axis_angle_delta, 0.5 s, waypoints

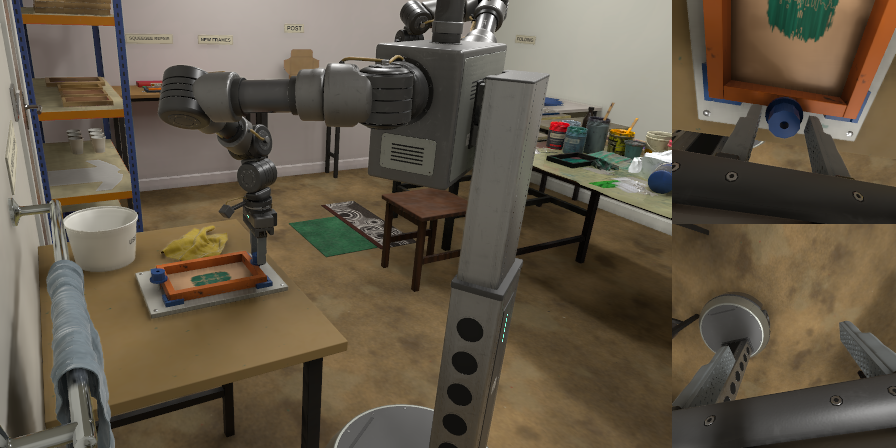R 326 -481 341, 0 0 -100, 0 -100 0, 110. L 410 191 57, 0 0 -100, 80 -60 0, 46. Base. Camera -336 1177 643, 44 -82 -37, -87 -49 4

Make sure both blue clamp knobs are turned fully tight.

right position: 0.0 0.0 0.0
left position: 0.5 0.8 2.6; rotation: 0.00 0.00 1.00 29.8
base: 0.0 0.0 0.0
